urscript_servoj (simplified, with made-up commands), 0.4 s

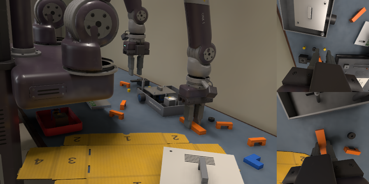R joints 4 21 47 97 0 15 -89, 385 -212 13, 1 0 -100, 99 -10 1, 23. L joints -8 11 38 107 1 24 -89, 375 142 91, 0 -1 -100, -99 10 0, 26. Torso joints 582. Base. Camera -164 -791 360, 49 82 -31, 87 -50 6
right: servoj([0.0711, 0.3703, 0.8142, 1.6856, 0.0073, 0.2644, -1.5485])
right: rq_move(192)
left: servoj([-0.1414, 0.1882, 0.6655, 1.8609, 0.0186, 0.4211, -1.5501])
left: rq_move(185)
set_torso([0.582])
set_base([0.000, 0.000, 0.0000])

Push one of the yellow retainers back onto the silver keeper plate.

right: servoj([0.0707, 0.3692, 0.8146, 1.6867, 0.0054, 0.2633, -1.5462])
right: rq_move(255)
left: servoj([-0.0720, 0.2893, 0.7568, 1.8381, -0.0023, 0.2546, -1.6011])
set_base([0.000, 0.000, 0.0001])
